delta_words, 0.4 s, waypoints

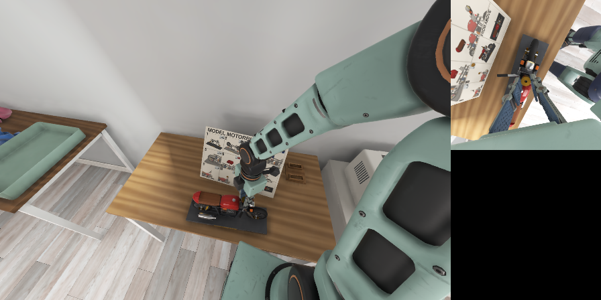R 77 590 262, -1 100 -1, 43 -1 -90, 23. Base. Camera 802, 0 76 65, 100 0 0

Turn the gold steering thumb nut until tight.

R right 1 near 1 cw 1 open 13 B500500500
